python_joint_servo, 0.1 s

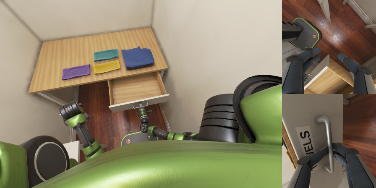R joints -52 -19 76 -111 -57 -52, 407 -76 728, 74 0 -67, -67 0 -74, 0, tips 0 -4 142, 12 5 145, -12 5 145. L joints 18 -18 134 -12 -82 -165, 353 334 932, -7 -1 -100, 81 58 -7, 44, tips 0 31 145, 12 -30 146, -12 -30 147. Torso joints 667. Base. Head -12 64. Camera 93 -13 1652, 43 -9 -90, -21 -98 0
right.servo_j([-0.906, -0.324, 1.322, -1.945, -1.002, -0.901])
right.gripper.move(0.000)
right.move_thumb(0.000, -0.004, 0.142)
right.move_index(0.012, 0.005, 0.145)
right.move_middle(-0.012, 0.005, 0.145)
left.servo_j([0.311, -0.316, 2.347, -0.208, -1.431, -2.884])
left.gripper.move(0.044)
left.move_thumb(0.000, 0.031, 0.145)
left.move_index(0.012, -0.030, 0.146)
left.move_middle(-0.012, -0.030, 0.147)
torso.move(0.667)
base.move(0.000, 0.000, 0.000)
head.move(-0.211, 1.116)

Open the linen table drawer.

right.servo_j([-0.910, -0.327, 1.327, -1.941, -1.002, -0.905])
right.move_thumb(0.000, -0.008, 0.142)
right.move_index(0.012, 0.009, 0.144)
right.move_middle(-0.012, 0.007, 0.144)
left.servo_j([0.311, -0.315, 2.346, -0.208, -1.431, -2.884])
left.move_thumb(0.000, 0.032, 0.145)
